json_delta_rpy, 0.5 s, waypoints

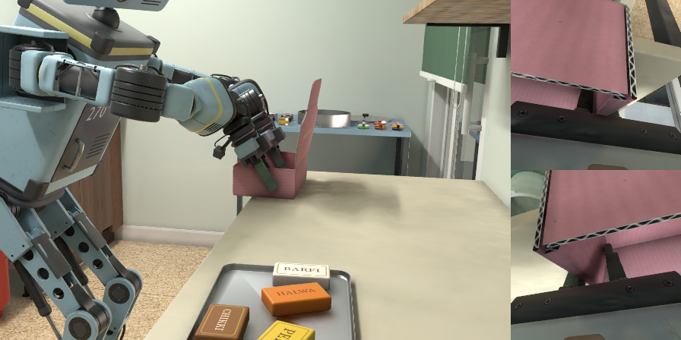R 587 -100 855, 56 1 -83, 1 100 1, 27. L 585 118 843, 52 -1 -85, 2 100 0, 9. Base. Camera 799 -1396 1168, -19 96 -21, 98 20 2

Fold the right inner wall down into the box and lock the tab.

{"right": {"position": {"x": 2.2, "y": -8.0, "z": -1.1}, "rotation": {"roll": -0.5, "pitch": -0.1, "yaw": -0.3}, "grip": 0.00}, "left": {"position": {"x": -0.6, "y": 3.1, "z": -10.3}, "rotation": {"roll": 0.4, "pitch": 0.7, "yaw": -0.4}, "grip": 0.01}, "base": {"forward": -0.2, "left": -0.4, "turn_left": 0.0}}
